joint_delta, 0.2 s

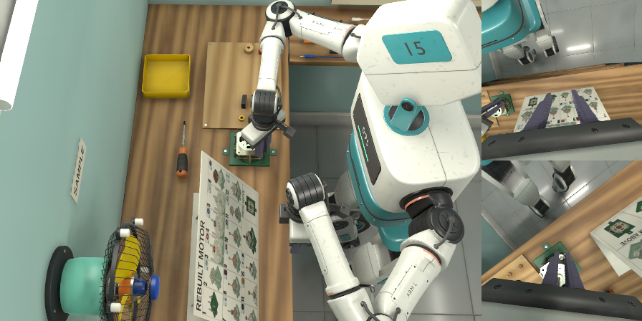R joints 67 48 -77 125 -104 96 -51, 355 -175 70, 0 0 -100, 81 59 0, 14. L joints 109 47 -79 121 -66 104 -111, 339 177 283, 0 0 -100, 16 99 0, 51. Torso joints 371. Base. Camera 526 628 1578, -6 -46 -89, -99 14 -1

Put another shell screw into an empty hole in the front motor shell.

R523501519506534522510500 B500500500
